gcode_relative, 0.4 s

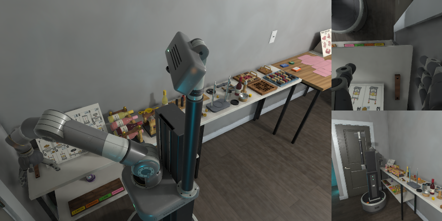R 531 -412 905, 0 0 -100, 100 -8 0, 148, tips 0 -87 176, 30 85 178, 0 85 178, -30 85 178. Base. Camera 273 565 1906, -39 -68 -62, -86 50 -1

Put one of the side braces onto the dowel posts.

G91 G1 X4.8 Y-4.1 Z-0.3 A0.1 B0.1 C16.6 S148.8
